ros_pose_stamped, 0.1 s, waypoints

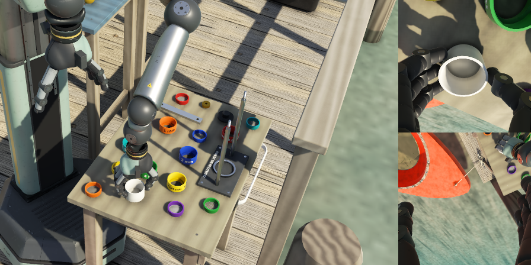R 497 -246 522, 0 0 -100, 0 100 0, 126, tips 0 -75 145, 23 74 147, 0 74 147, -23 74 147. L 485 -35 37, 0 1 -100, 57 82 1, 53, tips 0 34 145, 23 -29 146, 0 -36 147, -23 -30 146. Base. Camera 1297 -751 1334, -46 55 -70, 69 72 11
right_pose: {position: {x: 0.4966, y: -0.2460, z: 0.5221}, orientation: {x: 0.000, y: -1.000, z: 0.000, w: 0.001}}
right_gripper: {position: 0.1261}
right_thumb: {thumb_x: 0.0000, thumb_y: -0.0753, thumb_z: 0.1451}
right_index: {index_x: 0.0230, index_y: 0.0736, index_z: 0.1467}
right_middle: {middle_x: 0.0000, middle_y: 0.0736, middle_z: 0.1467}
right_ring: {ring_x: -0.0230, ring_y: 0.0736, ring_z: 0.1467}
left_pose: {position: {x: 0.4848, y: -0.0351, z: 0.0373}, orientation: {x: 0.301, y: 0.954, z: 0.004, w: 0.001}}
left_gripper: {position: 0.0527}
left_thumb: {thumb_x: 0.0000, thumb_y: 0.0343, thumb_z: 0.1447}
left_index: {index_x: 0.0230, index_y: -0.0287, index_z: 0.1457}
left_middle: {middle_x: 0.0000, middle_y: -0.0361, middle_z: 0.1466}
left_ring: {ring_x: -0.0230, ring_y: -0.0304, ring_z: 0.1460}
base: {forward: 0.0000, left: 0.0000, turn_left: 0.000}

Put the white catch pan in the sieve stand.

right_pose: {position: {x: 0.4964, y: -0.2450, z: 0.5224}, orientation: {x: 0.000, y: -1.000, z: 0.000, w: 0.000}}
left_pose: {position: {x: 0.4830, y: -0.0179, z: 0.0666}, orientation: {x: 0.302, y: 0.953, z: 0.004, w: 0.004}}
left_gripper: {position: 0.0380}
left_thumb: {thumb_x: 0.0000, thumb_y: 0.0318, thumb_z: 0.1442}
left_index: {index_x: 0.0230, index_y: -0.0300, index_z: 0.1467}
left_middle: {middle_x: 0.0000, middle_y: -0.0296, middle_z: 0.1461}
left_ring: {ring_x: -0.0230, ring_y: -0.0304, ring_z: 0.1461}
base: {forward: -0.0001, left: -0.0001, turn_left: 0.000}
